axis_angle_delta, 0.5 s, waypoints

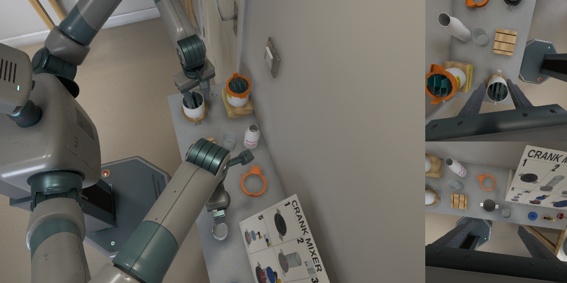R 470 -293 298, 0 0 -100, 0 -100 0, 128. L 508 98 163, 0 0 -100, -95 -31 0, 61. Camera 449 -485 1062, 7 41 -91, 97 -24 -3

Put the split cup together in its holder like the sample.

right position: 0.1 -0.1 -0.1; rotation: 0.90 -0.43 0.07 0.1
left position: 4.8 -12.0 0.7; rotation: 0.01 0.00 1.00 51.7; gripper: 11.6
